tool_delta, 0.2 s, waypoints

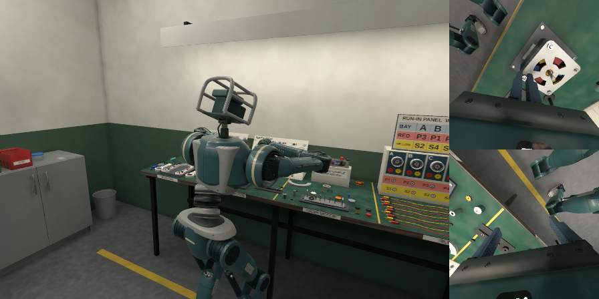R 227 485 1283, 2 100 1, -84 2 -55, 100. L 131 529 1481, 3 100 1, 7 -2 100, 9. Base. Camera 611, 0 23 97, 100 -2 0

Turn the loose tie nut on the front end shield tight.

R500500500500500499500 L501499499500500499508 B500500500
